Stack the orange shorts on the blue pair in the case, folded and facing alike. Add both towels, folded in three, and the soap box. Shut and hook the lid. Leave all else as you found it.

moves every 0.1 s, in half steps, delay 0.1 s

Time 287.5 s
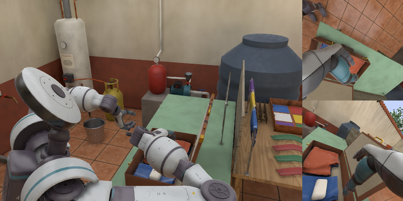C525 R510695526523594525565466568119t522488652i530628654m506628655e548660400 L464690592569531566522405521036t521470653i529414654m506414655e330643590

B497517491
B497518490
B497520489
B496522488
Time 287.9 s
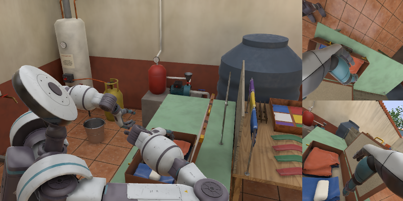C525 R507695529524594524567466566119t522488652i530628654m506628655e541660401 L463690596571531564523405521036t521470653i529414654m506414655e329643599

B496523487
R498500501 B496524486
B496526486
B496527485
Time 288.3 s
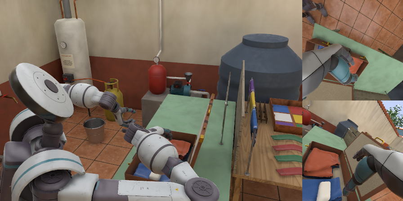C525 R504695532525594524570466563119t522488652i530628654m506628655e533660403 L463690601573531561523405520036t521470653i529414654m506414655e330643609

B496528484
B495530483
B495531483
B495532483
